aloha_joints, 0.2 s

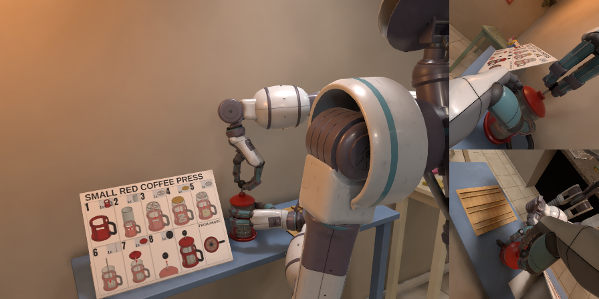R joints 108 -3 -91 77 97 -101 -142, 635 237 209, 25 24 -94, -69 -63 -35, 20, tips 21 38 152, 34 77 154, 9 80 153. L joints 20 8 -28 111 -76 -90 160, 623 236 107, 93 34 -13, 35 -94 1, 81, tips 22 -8 153, 30 -107 155, 6 -112 155. Torso joints 495. Base. Camera -525 583 699, 93 -23 -29, -25 -97 -3
[0.351, 0.147, -0.487, 1.939, -1.329, -1.566, 2.785, 0.68, 0.022, -0.008, 0.153, 0.030, -0.107, 0.155, 0.006, -0.112, 0.155, 1.878, -0.046, -1.591, 1.341, 1.697, -1.769, -2.479, 0.16, 0.021, 0.038, 0.152, 0.034, 0.077, 0.154, 0.009, 0.080, 0.153, 0.495, 0.000, 0.000, 0.000]

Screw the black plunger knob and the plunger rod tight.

[0.351, 0.147, -0.487, 1.938, -1.329, -1.566, 2.786, 0.56, 0.023, -0.027, 0.153, 0.030, -0.093, 0.154, 0.006, -0.107, 0.154, 1.848, -0.034, -1.560, 1.313, 1.749, -1.678, -1.989, 0.04, 0.023, 0.053, 0.148, 0.033, 0.070, 0.152, 0.009, 0.073, 0.151, 0.495, 0.000, 0.000, 0.000]
